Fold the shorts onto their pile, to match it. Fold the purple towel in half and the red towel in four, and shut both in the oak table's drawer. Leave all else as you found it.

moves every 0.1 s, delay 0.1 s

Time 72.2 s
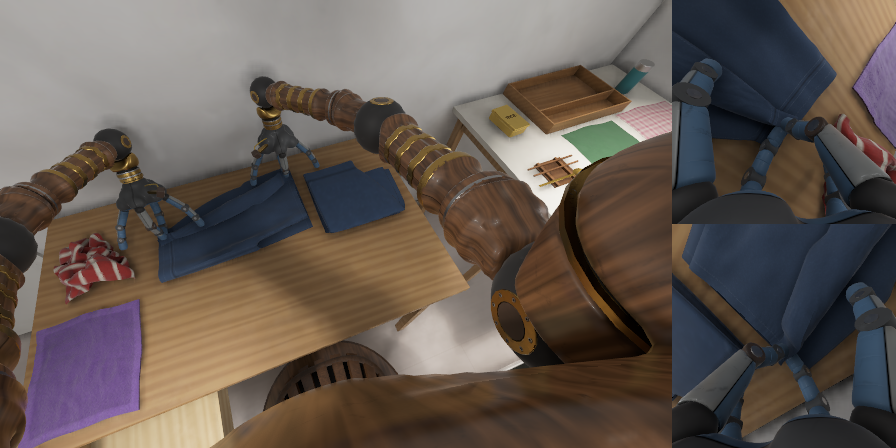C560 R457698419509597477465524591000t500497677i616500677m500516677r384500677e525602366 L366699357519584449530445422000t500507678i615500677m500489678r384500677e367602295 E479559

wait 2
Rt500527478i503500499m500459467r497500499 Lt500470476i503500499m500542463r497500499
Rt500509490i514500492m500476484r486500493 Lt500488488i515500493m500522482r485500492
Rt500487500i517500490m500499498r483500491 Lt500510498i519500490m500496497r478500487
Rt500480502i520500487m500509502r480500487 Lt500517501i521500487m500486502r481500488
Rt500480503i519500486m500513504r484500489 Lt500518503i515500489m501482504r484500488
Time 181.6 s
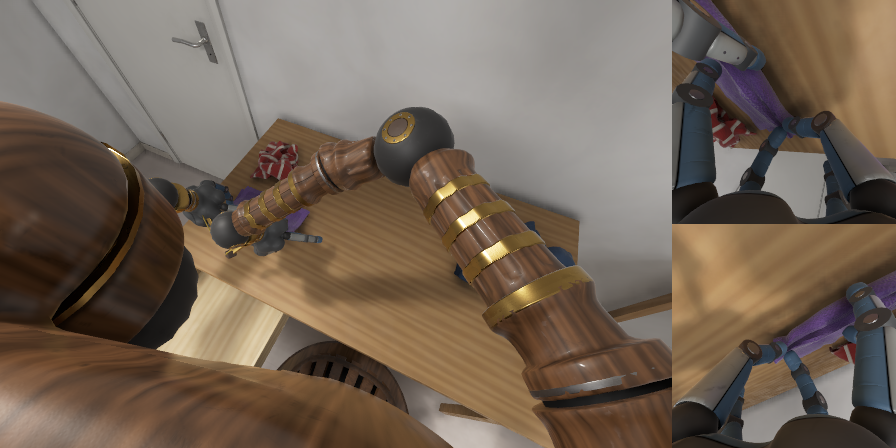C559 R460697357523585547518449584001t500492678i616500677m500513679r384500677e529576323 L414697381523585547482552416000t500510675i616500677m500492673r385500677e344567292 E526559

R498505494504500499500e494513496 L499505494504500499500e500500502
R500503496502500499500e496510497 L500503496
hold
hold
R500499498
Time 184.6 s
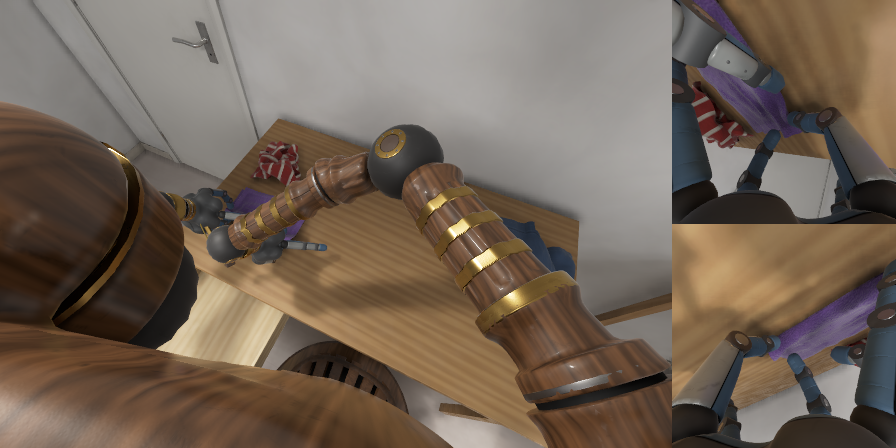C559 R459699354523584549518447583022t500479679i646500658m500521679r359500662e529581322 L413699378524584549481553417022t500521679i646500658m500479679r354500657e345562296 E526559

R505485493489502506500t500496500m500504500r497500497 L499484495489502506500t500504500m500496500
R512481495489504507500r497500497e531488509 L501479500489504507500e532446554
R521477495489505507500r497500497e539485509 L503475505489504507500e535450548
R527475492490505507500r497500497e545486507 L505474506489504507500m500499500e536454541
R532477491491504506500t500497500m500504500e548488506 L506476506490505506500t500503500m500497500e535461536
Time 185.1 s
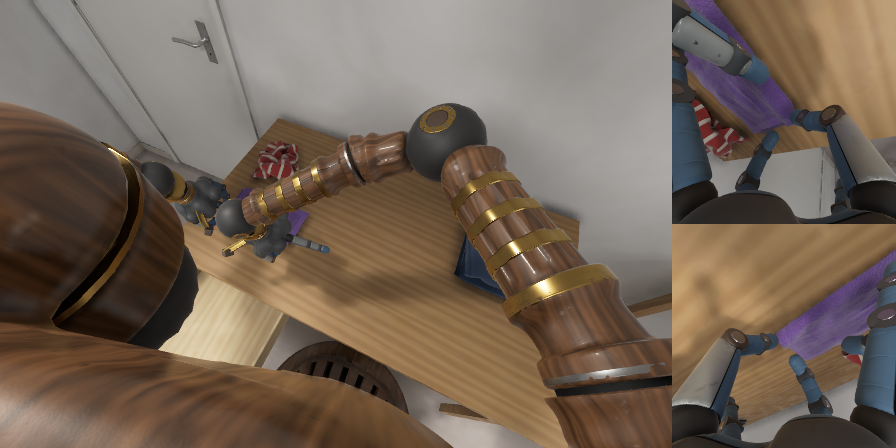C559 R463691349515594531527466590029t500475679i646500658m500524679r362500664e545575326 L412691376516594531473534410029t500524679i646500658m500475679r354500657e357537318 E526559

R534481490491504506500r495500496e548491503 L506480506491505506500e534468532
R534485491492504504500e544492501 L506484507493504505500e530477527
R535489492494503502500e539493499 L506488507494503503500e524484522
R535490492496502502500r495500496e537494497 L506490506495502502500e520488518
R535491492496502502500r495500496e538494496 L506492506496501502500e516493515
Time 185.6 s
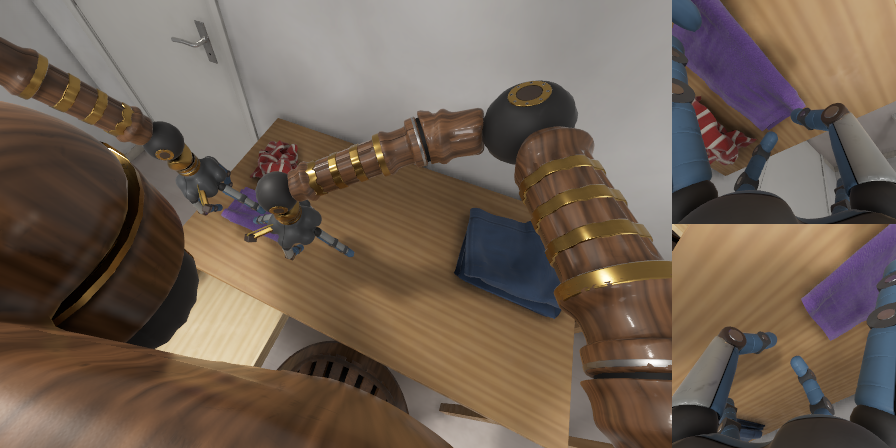C559 R480682345507598516536482592036t500472679i646500658m500528679r359500662e570568328 L414681380508598516464518408035t500527679i646500658m500473679r354500657e371521331 E526559

R536492492496502502500e537494494 L507492506497502503500e511497511
R537492493496502501500e537494493 L507492507497502502500e508500509
R538493493496502501500r498500498e537495491 L507493507496501502500e505504508
R538494493495502502500e538495489 L508494507496502502500e502507507
R538494493495502502500e538495488 L508495507496502502500e500510506
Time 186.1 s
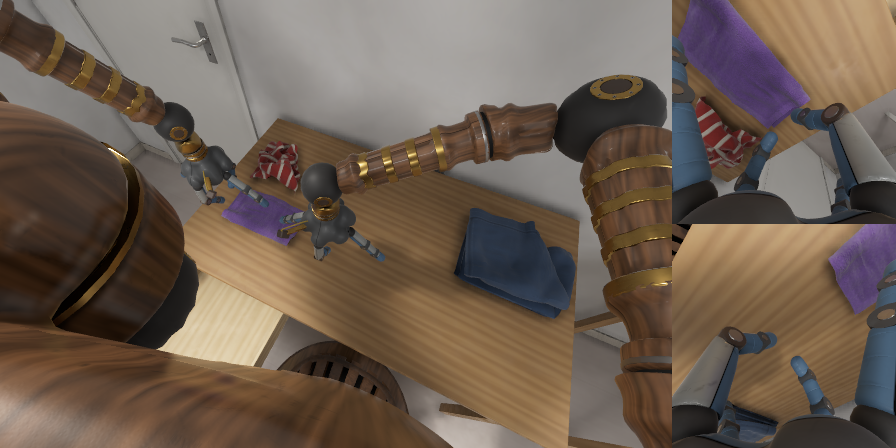C559 R500677341504599510539490591036t500472679i646500658m500528679r356500659e592564324 L417677384505600508461509408035t500527679i646500658m500473679r354500657e377518336 E526559

R538495494496502501500e537496486 L507495507496502502500e499511506
R538495494496502501500e536497485 L507495507497502502500e499511506
R537496493496502502500e535496483 L507495508497502502500e499512507
R537496493e533495483 L507496507497501502500e498513506
R537496493e530494483 L507496507e497512504
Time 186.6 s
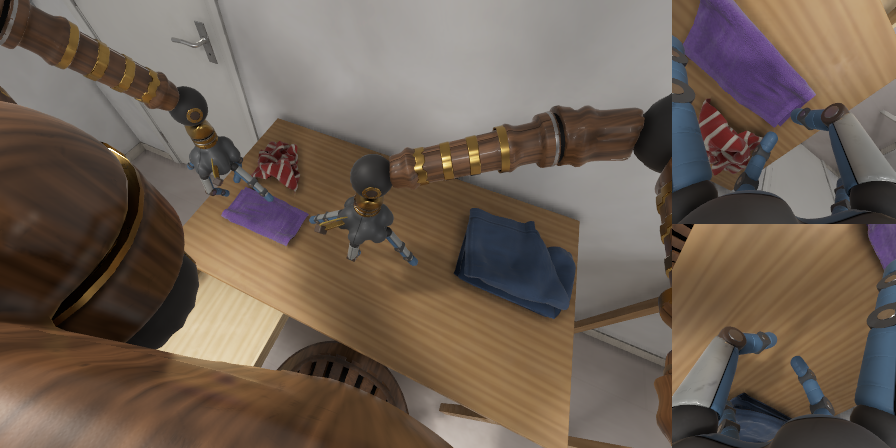C559 R521675338500600502543498590036t500472679i646500658m500528679r356500659e613561316 L421675388501600501457501410035t500527679i646500658m500473679r354500657e377522339 E526559

R537496493499500500500e528493482 L507496507e496512502
R537497493e527493481 L507496508e496512502
R537497493e526493481 L506496507e498511503
R537497494e525493480 L507496507e498511503
R537497494e524493479 L508497508e497513504
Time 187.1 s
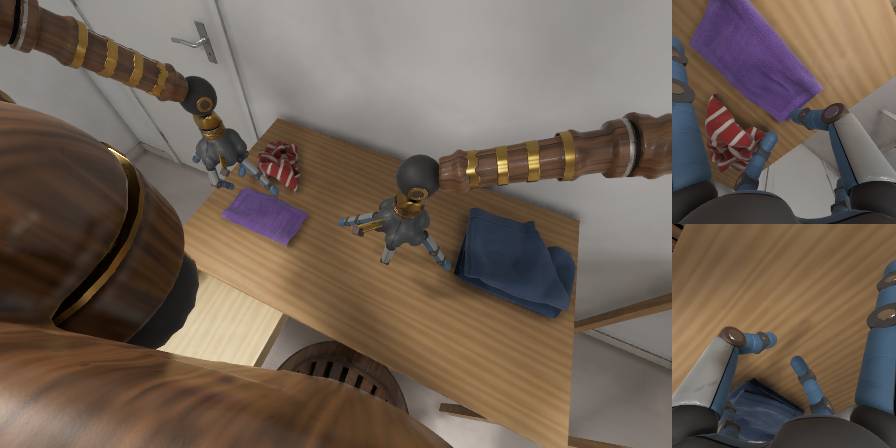C559 R541673334499600500543500590036t500472679i646500658m500528679r356500659e630556305 L424673393500600499457500410035t500527679i646500658m500473679r354500657e375527340 E526559

R536497494e523493478 L508497508e497514504
R534498494e521494479 L507498508e498513504
R532499494e518495480 L506498507e497514503
R526499495 L505498505e497512502
R519499496 L503499503e497512502
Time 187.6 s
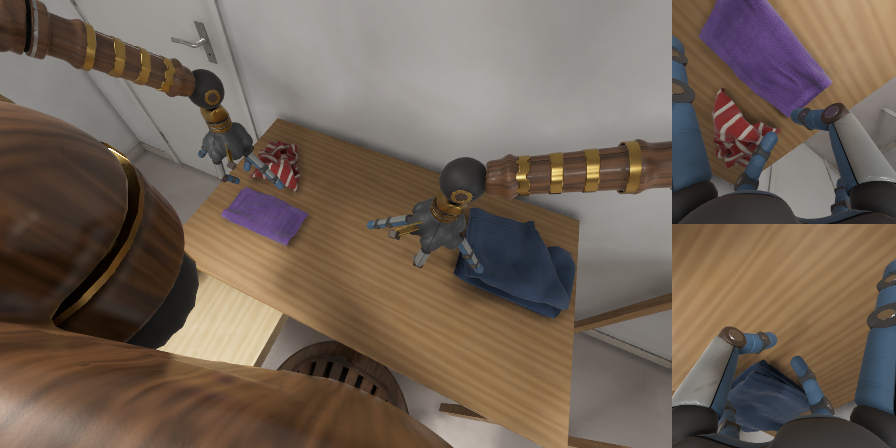C559 R560672332499600500543500590036t500472679i646500658m500528679r356500659e643552292 L428672398500600499457500410035t500527679i646500658m500473679r354500657e373533341 E526559

R511499498 L502499502e498510502
Le500505502
hold
hold
L503500499500497500500e499507502
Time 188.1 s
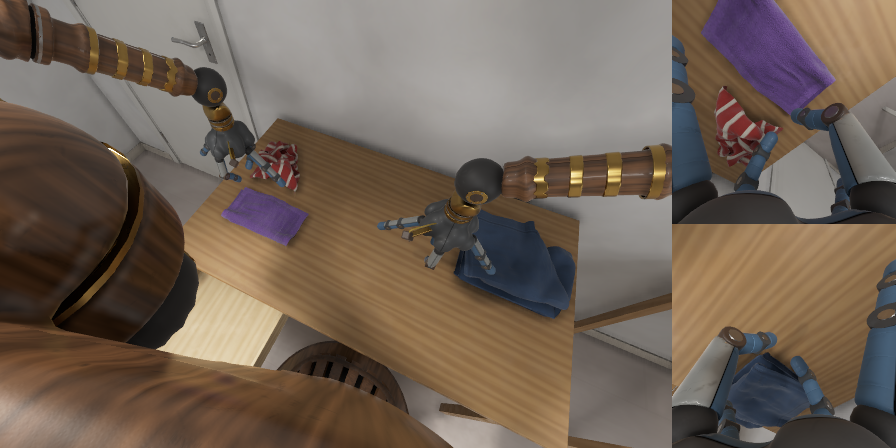C559 R565672331500600500543500590036t500472679i646500658m500528679r356500659e646551288 L428672399500600500457500410035t500527679i646500658m500473679r354500657e372536341 E526559

L505502500500494500500e498514503
L507503501500492500500e498518504
L509504501500489501500e502515507
L511506501500487501500
L513506502500486501500
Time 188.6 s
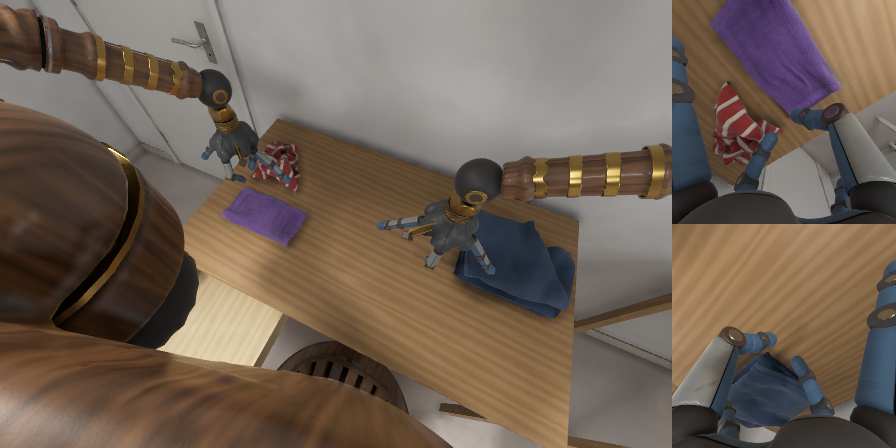C559 R565672331500600500543500590036t500472679i646500658m500528679r356500659e646551289 L431674400500600499469499405035t500527679i646500658m500473679r354500657e371542342 E526559

L513506502500485501500
L513506502500485501500
L513506502500485501500
L513506502500485501500e512506513
L512507502501485501500e511506512
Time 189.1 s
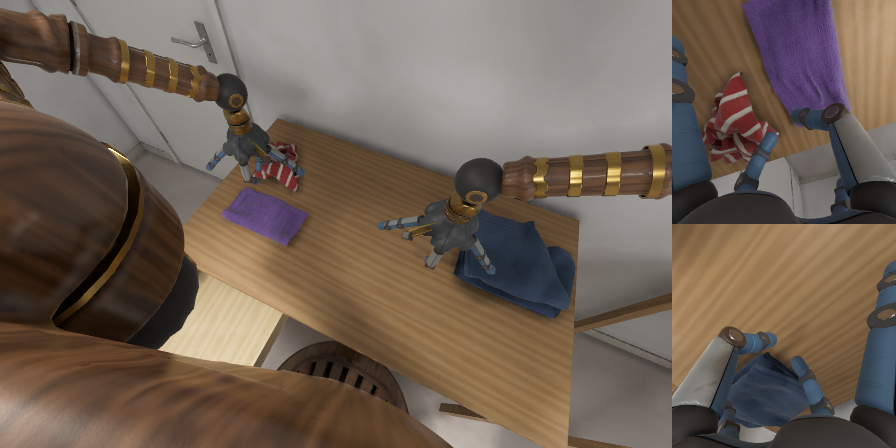C559 R565672331500600500543500590036t500472679i646500658m500528679r356500659e646551289 L438678402499600498497498400035t500527679i646500658m500473679r354500657e375546347 E526559

L513506502501485501500e511508512
L513506502500485500500e513509513
L513506503500485500500
L512506503500485501500
L512506502500485501500
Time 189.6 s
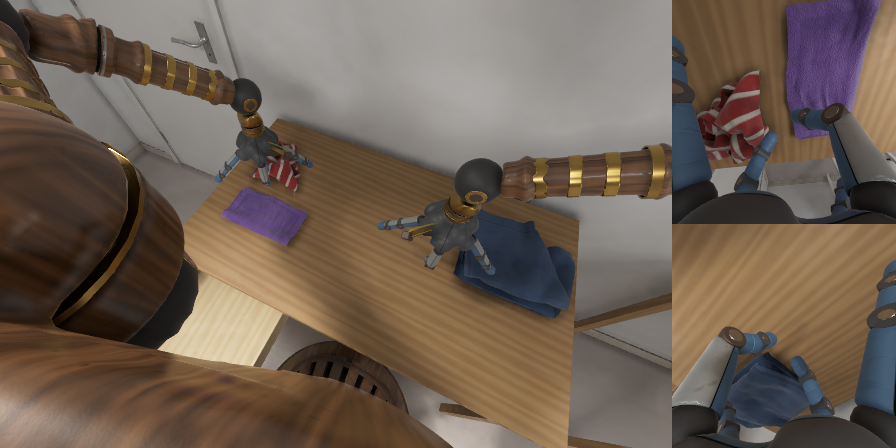C559 R565672331500600500543500590036t500472679i646500658m500528679r356500659e646551289 L445682404498600498526498404035t500527679i646500658m500473679r354500657e381549353 E526559

L512507501500485501500
L513507502500486501500
L512506502500486501500e513509511
L513506502500485501500e514507511
L513506502500485501500
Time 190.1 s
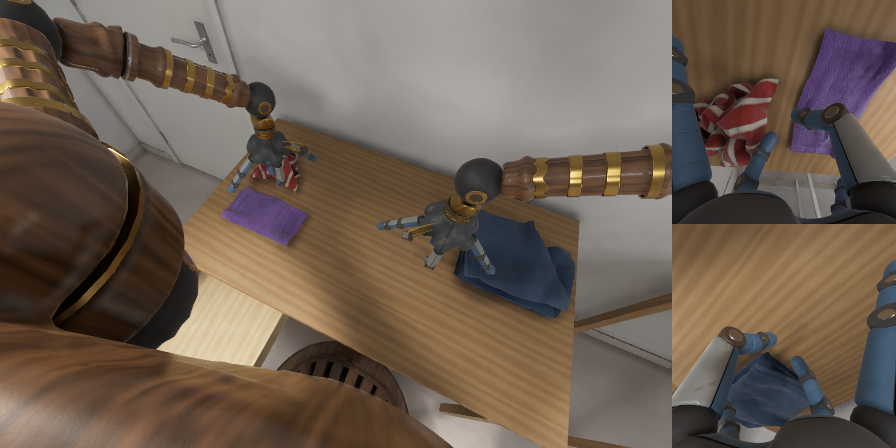C559 R565672331500600500543500590036t500472679i646500658m500528679r356500659e646551288 L451687406497600496553499415035t500527679i646500658m500473679r354500657e387553358 E526559

L513506502500485501500
L512506502501485500500
L512506502501485500500
L513506502500485501500e513510509
L513506502500486501500e515509510
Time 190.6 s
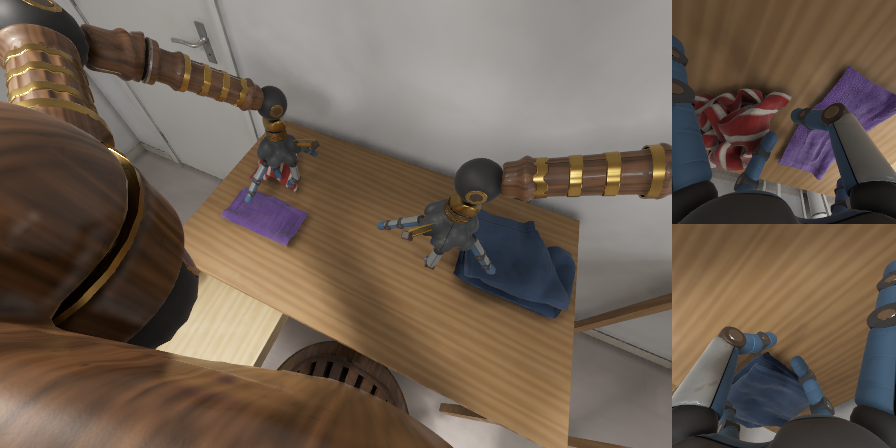C559 R565672331500600500543500590036t500472679i646500658m500528679r356500659e646551288 L458691407497600495575499434035t500527679i646500658m500473679r354500657e392557362 E526559

L511506502500487501500e513507508
L510505502500488500500
L508503501500491500500
L506501501501494500500
L503501499501496500500
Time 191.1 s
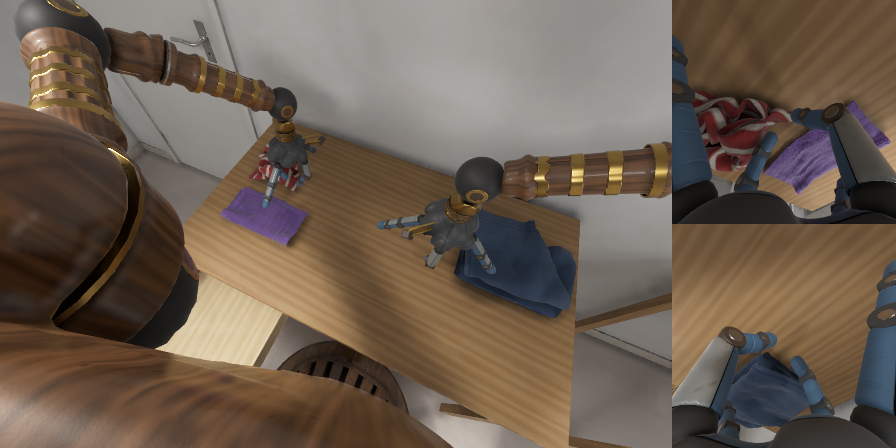C560 R565671331500600500543500590036t500472679i646500658m500528679r356500659e646550288 L463693409497600494589500454035t500527679i646500658m500473679r354500657e397560366 E526559

hold
hold
L501504499
L502509499
L502511499
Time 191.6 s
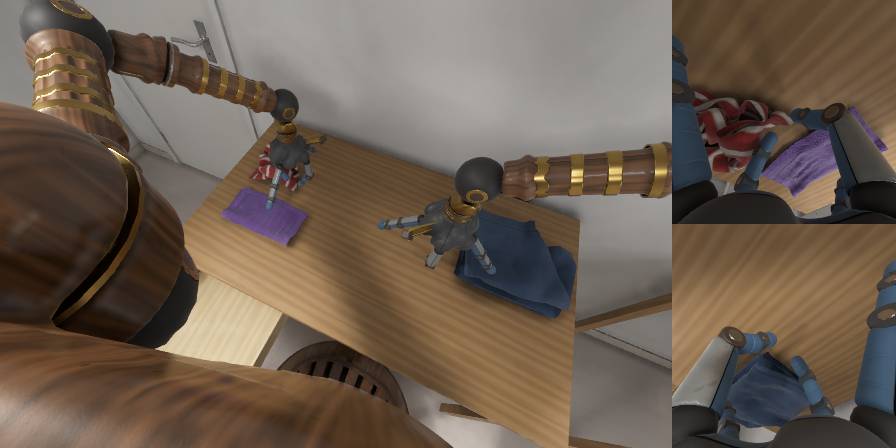C559 R565671331500600500543500590036t500472679i646500658m500528679r356500659e646551288 L464695409497600494590500457035t500527679i646500658m500473679r354500657e398561366 E526559

L501510500500501500500
L501510499
L501510499e508507504
L501505499e506505503
L501501499e504503502
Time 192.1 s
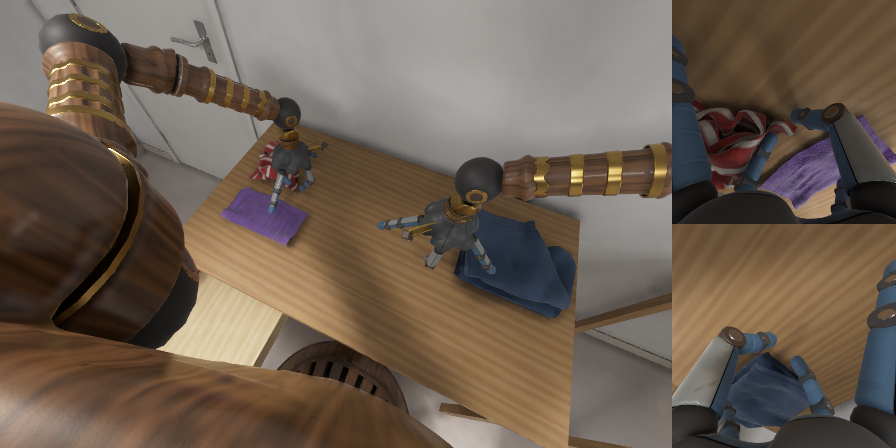C560 R565672331500600500543500590036t500472679i646500658m500528679r356500659e646551288 L465702409497600494590500456035t500527679i646500658m500473679r354500657e399566367 E526559

R500500498 Le502504501
L501498499500500500500
hold
hold
L500500498
L500501498
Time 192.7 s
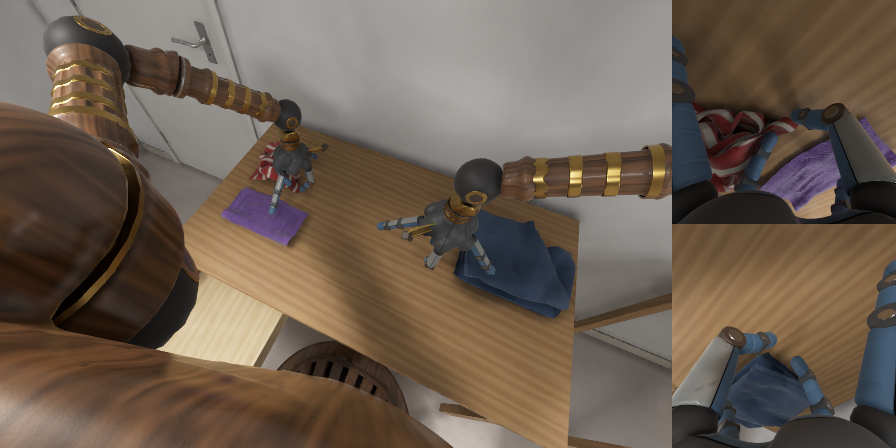C559 R565672331500600500543500590036t500472679i646500658m500528679r356500659e646551288 L465702410497600494590500456035t500527679i646500658m500473679r354500657e400567367 E526559

L500502499
L500502499
L501502498m500499500
L501502498
Lt500501500
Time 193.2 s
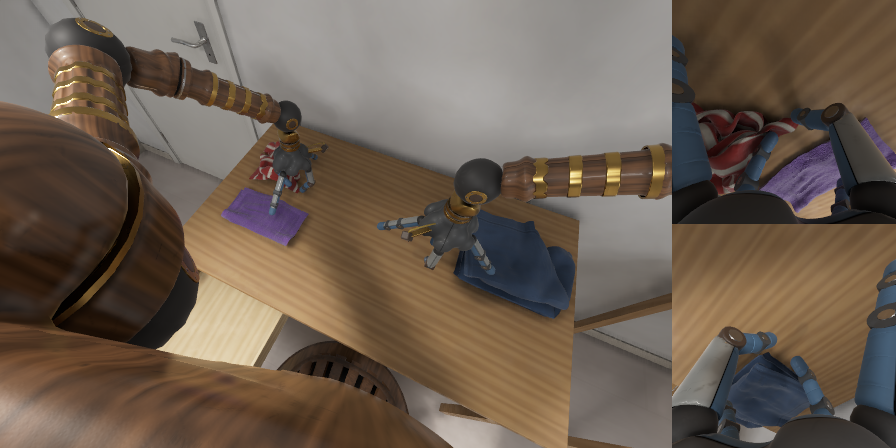C559 R565672331500600500543500590036t500472679i646500658m500528679r356500659e646551289 L465703410497600494590500456034t500527679i646500658m500473678r354500657e400568367 E526559

Lm500498501
hold
Lt500502500
hold
Lm501497502
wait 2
Lt500496500m500503501
hold
L500501498t500496500m500504500
Lt500496500m500504500
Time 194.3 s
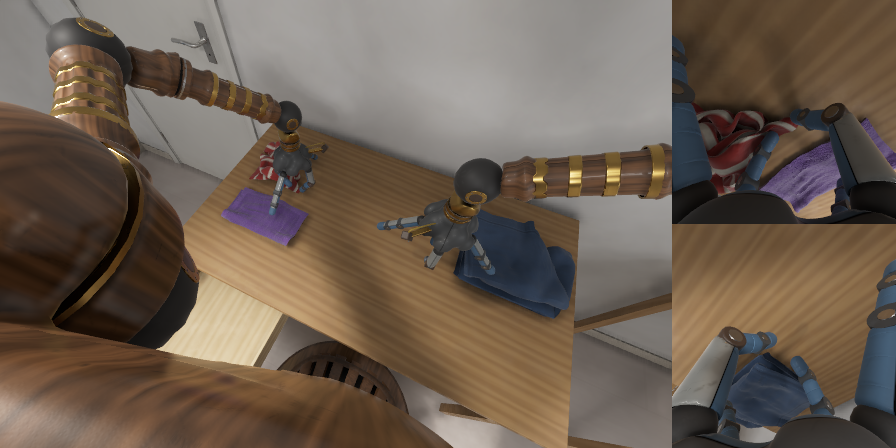C559 R565672331500600500543500590036t500472679i646500658m500528679r356500659e646551289 L465703410496600494590501456030t500525679i646500658m500476678r354500657e400568368 E526559

Lt500496501m500503501
Lt500496500m500503501
Lt500495500m500503501
Lt500495500m500504501
Lt500495500m500504501
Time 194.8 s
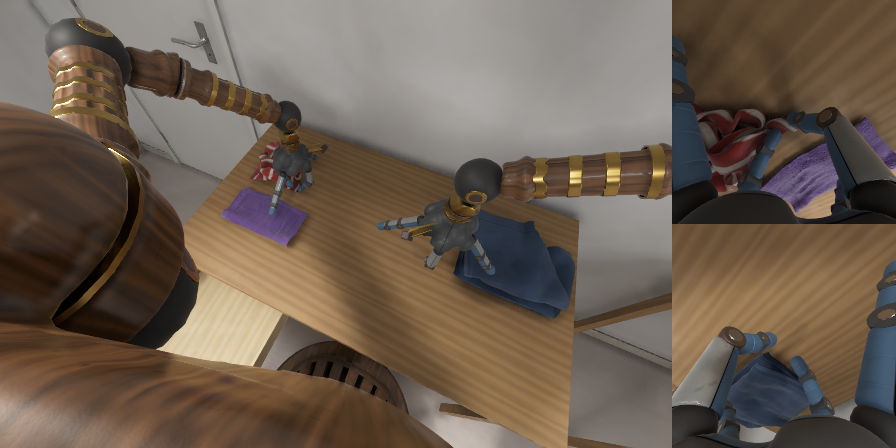C559 R565672331500600500543500590036t500472679i646500658m500528679r356500659e646551289 L465703410497600494590500456017t500519679i646500658m500482678r354500657e400568367 E526559

Lt500495500m500504501
L501501498t500495500m500504500
Lt500495500m501504500
Lt500495500m501504501
Lt500495500m501504501
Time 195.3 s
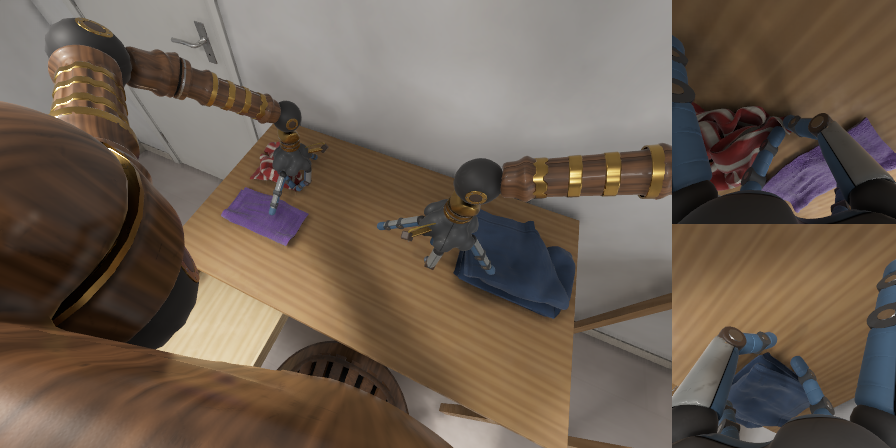C559 R565672331500600500543500590036t500472679i646500658m500528679r356500659e646551289 L465703410497600494590500456003t500511679i646500658m499489678r354500657e400568367 E526559

Lt500493499m501500500
Lt500490494i499500501m501512493r501500501
Lt500476484i494500505m501532478r506500505
L500502499t500465473i492500506m501548460r508500506
Lt500462470i492500506m501551454r508500506
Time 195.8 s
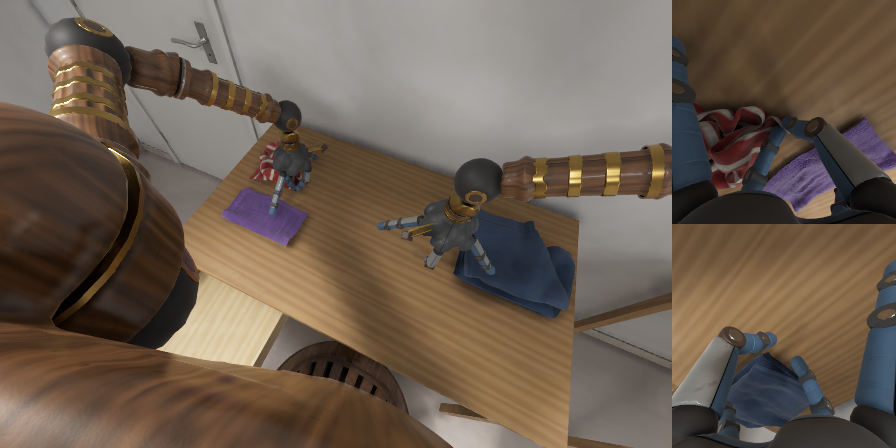C559 R565672331500600500543500590036t500472679i646500658m500528679r356500659e646551289 L465703410497600494590500456000t500509680i644500659m499490680r356500659e400568368 E526559

L500501498i492500506m501550453r508500506
Li492500505r508500506
Li492500505r508500505
Li492500505r508500505
Li492500505r508500505
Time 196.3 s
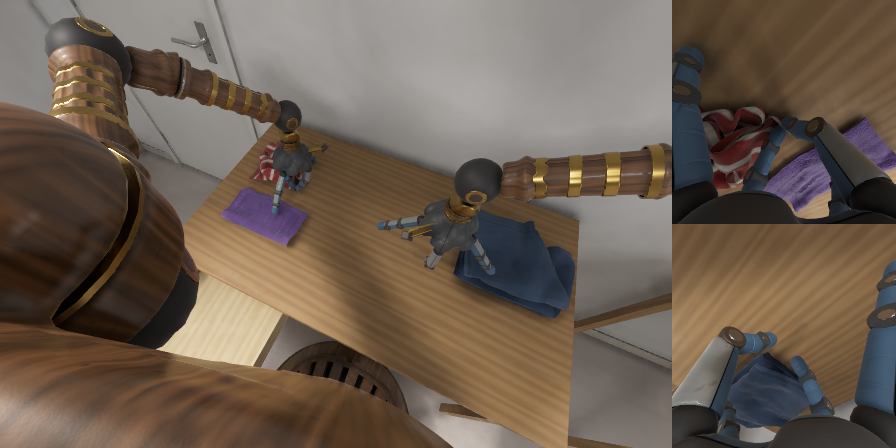C559 R565672331500600500543500590036t500472679i646500658m500528679r356500659e646551289 L465703410497600494590500456000t500509680i631500668m499490680r369500669e400568367 E526559

Li492500504r508500505
Li492500504r509500504
Li494500503r508500504
L500498499i495500503
L500496498i496500503
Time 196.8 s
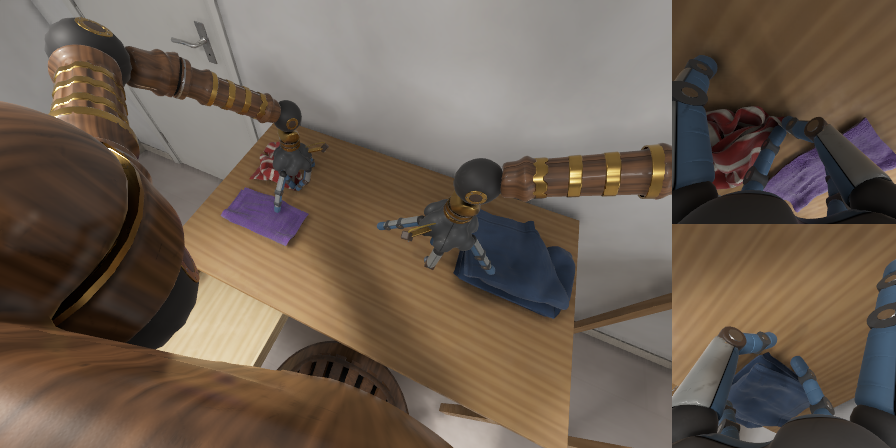C559 R565672331500600500543500590036t500472679i646500658m500528679r356500659e646551289 L465703410497600494590500456000t500509680i620500675m499490680r382500675e400568367 E526559

L501494498i497500502r502500501
L502490499
L502486499
L501484499
L501484500500499500500
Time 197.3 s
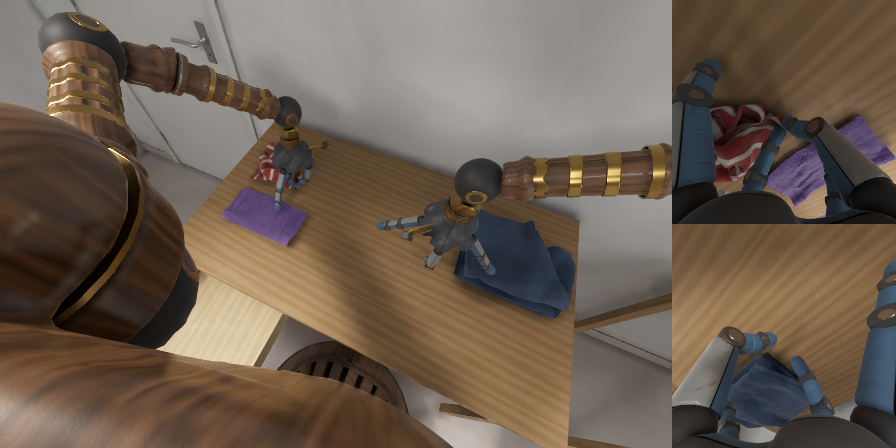C560 R565672331500600500543500590036t500472679i646500658m500528679r356500659e646551288 L466699409497600494590500456000t500509680i616500677m499490680r384500677e399565367 E526559

L502485499
L502488499e504493502
L501491499
L501493499
hold
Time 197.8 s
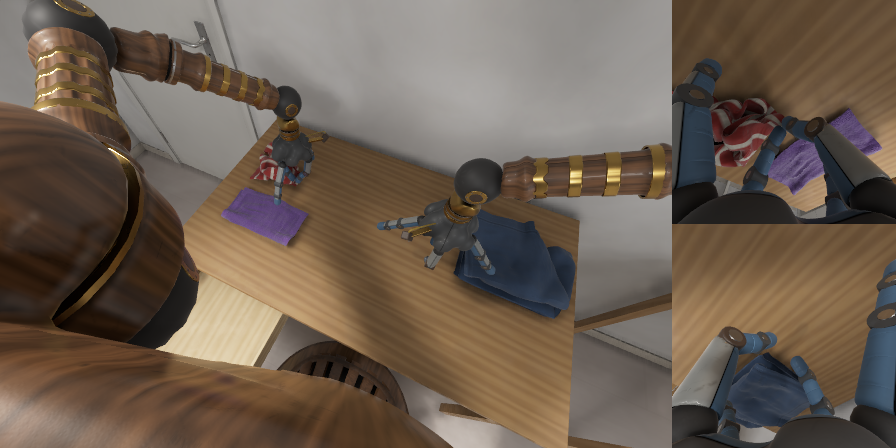C559 R565672331500600500543500590036t500472679i646500658m500528679r356500659e646551288 L466692410497600494590500457000t500509680i616500677m499490680r385500677e398560367 E526559

hold
hold
hold
L500495500500501500500
L501490500500502500500
L502484501501504500500
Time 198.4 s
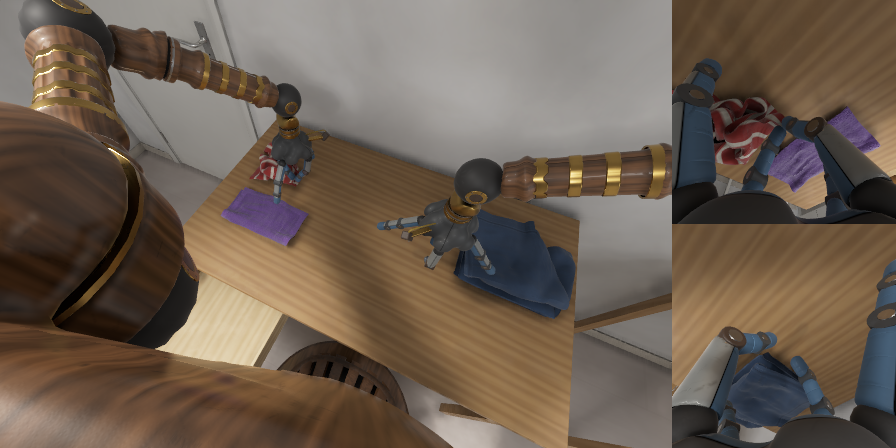C560 R565672331500600500543500590036t500472679i646500658m500528679r356500659e646551288 L466691410497600494590500456000t500509680i616500677m499490680r385500677e398559366 E526559

L503480501501505499500
L503477501501506499500
L503475502501506499500e501485499
L503474502501506499500
L504474502501507499500
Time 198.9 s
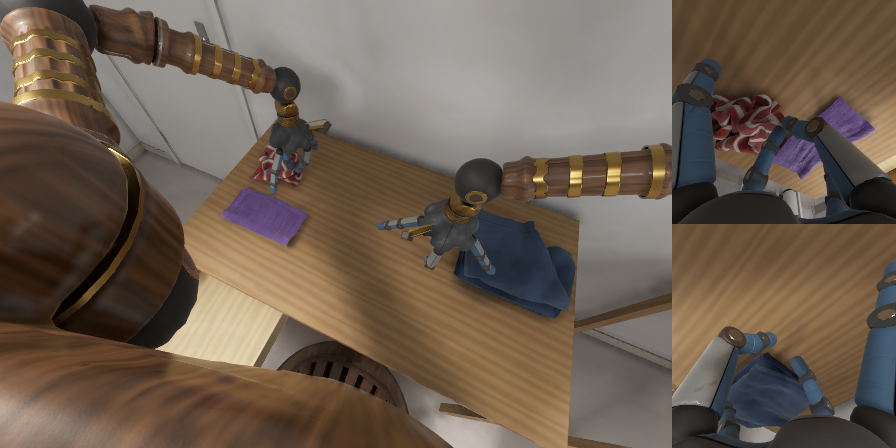C559 R565672331500600500543500590036t500472679i646500658m500528679r356500659e646551288 L468679412498600496585500447000t500509680i616500677m499490680r385500677e397553365 E526559

L504475501501508500500
L504474502501509500500
L505475501501509499500e502489499
L505474501501509499500e503487499
L505474501500509500500e503488499
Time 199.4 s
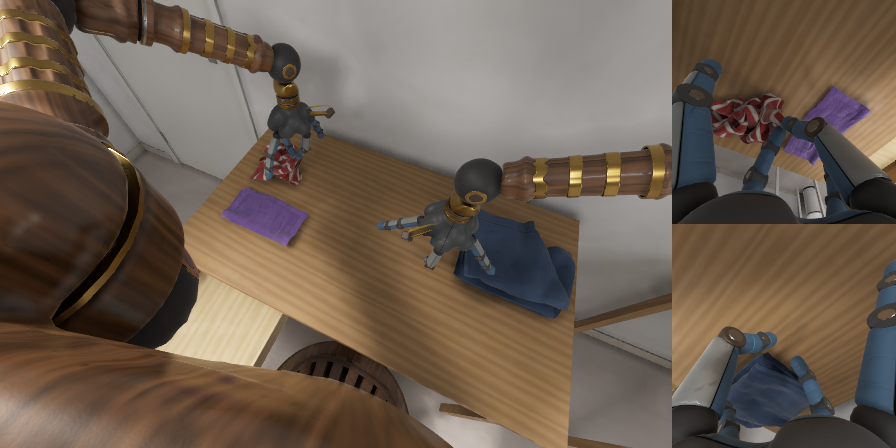C559 R565672331500600500543500590036t500472679i646500658m500528679r356500659e646551288 L470666413499600498575500434000t500509680i616500677m498490680r385500677e395544363 E526559

L505474501500509500500e503489499
L506475500500509499500
L506475500501508499500
L506477500501508500500
L506480500500507500500
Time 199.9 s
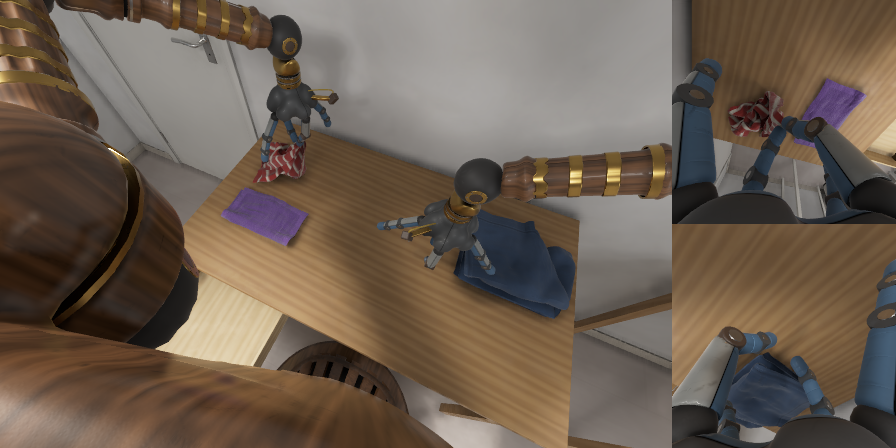C559 R565672331500600500543500590036t500472679i646500658m500528679r356500659e646551288 L473652414499600499563500422000t500509680i616500677m498490680r385500677e395537361 E526559

L504484500500505500500
L503488500501504500500
L502493499
Le504499502
hold
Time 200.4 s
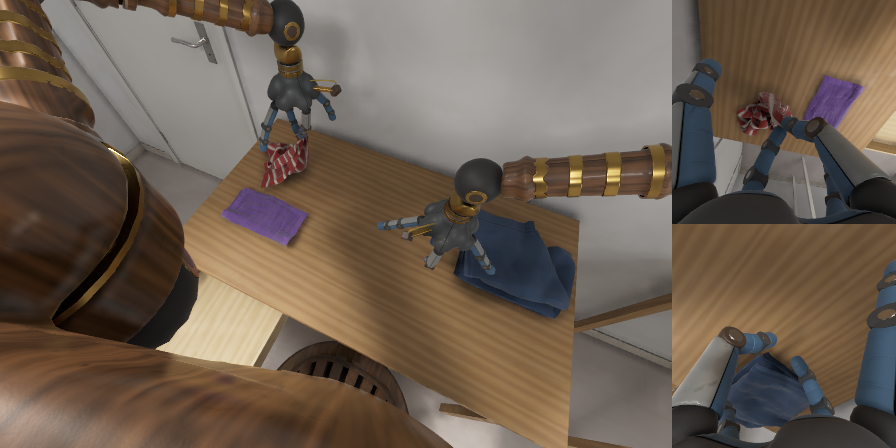C559 R565672331500600500543500590036t500472679i646500658m500528679r356500659e646551289 L474646415499600500557501418000t500509680i616500677m498490680r385500677e395534360 E526559

hold
L500499498
hold
L500499498
L500499498
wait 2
L501493500500502500500
L502486501500504500500
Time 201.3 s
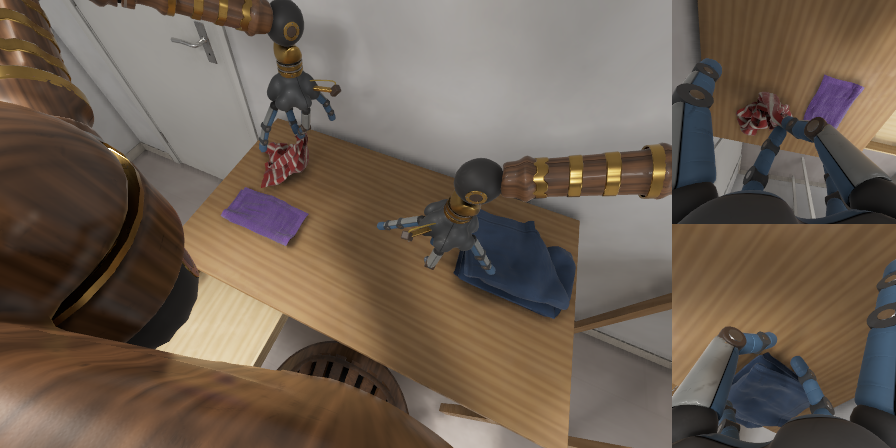C559 R565672331500600500543500590036t500472679i646500658m500528679r356500659e646551288 L474646414499600500557500418000t500509680i616500677m498490680r385500677e396533360 E526559

L502478502500505500500
L503472503500507500500
L505468503500508500500e499501500
L506466503500508500500e499504501
L505467503500509500500e502499501
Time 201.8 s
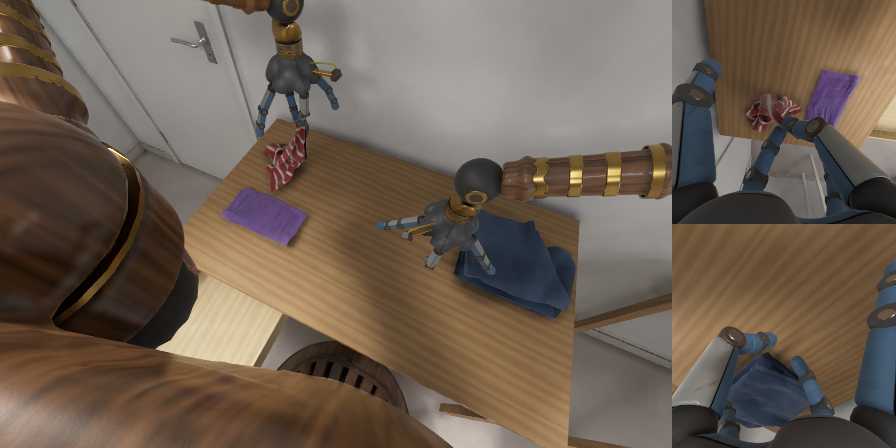C559 R565672331500600500543500590036t500472679i646500658m500528679r356500659e646551288 L475634416500600500547500412000t500509680i616500677m498490680r385500677e395531358 E526559

L506467502500509500500
L508468500500509500500e502504503
L508469499500509500500e502508504
L507471499500509500500e505500503
L508472499500509500500
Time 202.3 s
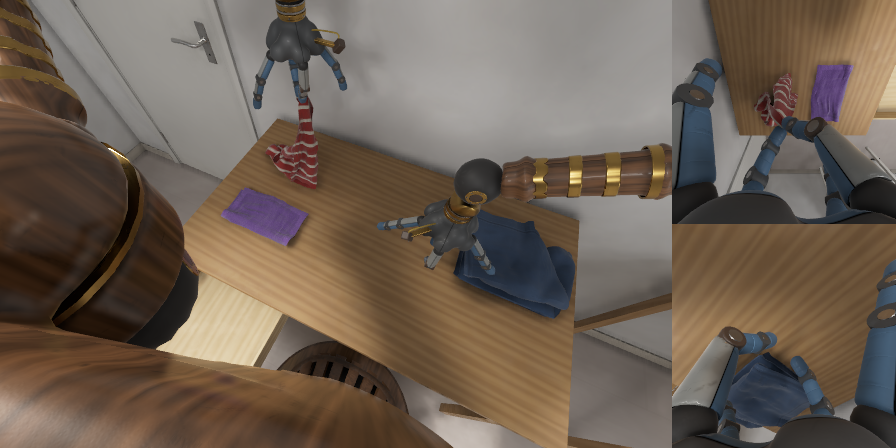C559 R565672331500600500543500590036t500472679i646500658m500528679r356500659e646551289 L479616418500600500531500405000t500509680i616500677m498490680r385500677e394530358 E526559

L509473498500509500500
L509475496499509500500e506503505
L509476495500509500500e506510508
L510478495500509500500
L512478494500510500500
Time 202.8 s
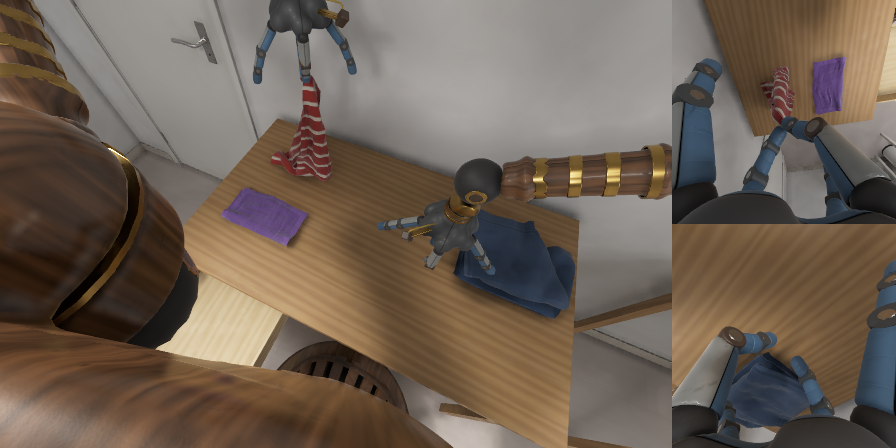C559 R565672331500600500543500590036t500472679i646500658m500528679r356500659e646551289 L483602417500600500514500401000t500509680i616500677m498490680r385500677e396529359 E526559

L515478492500510500500
L517478490500509500500
L518479489500509500500
L520480487500510500500
L521481486500510500500e517492505
